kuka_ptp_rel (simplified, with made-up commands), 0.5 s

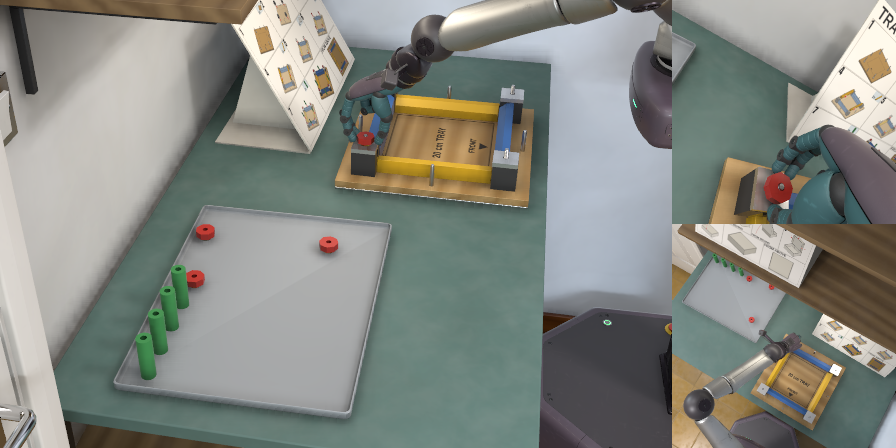R joints -61 65 -61 95 63 25 1, 615 144 891, 0 0 -100, 93 -36 0, 31, tips 12 24 124, 26 69 126, 7 72 126, -10 43 56, -22 42 51. Torso joints 699. Base. Camera 413 1660 1755, 14 -81 -57, -99 -17 0

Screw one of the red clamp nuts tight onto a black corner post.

PTP_REL {A1 17.29, A2 -12.83, A3 23.08, A4 2.46, A5 8.44, A6 -11.37, A7 -37.88}
GRIP(38.8)
SET_thumb({thumb_x 2.5, thumb_y 0.3, thumb_z 0.9})
SET_index({index_x -2.2, index_y 0.6, index_z -0.1})
SET_middle({middle_x -0.1, middle_y -2.7, middle_z -0.1})
SET_ring({ring_x 0.1, ring_y -0.5, ring_z 6.2})
SET_little({little_x 0.0, little_y -0.4, little_z 5.7})
SET_torso({t1 -0.9})
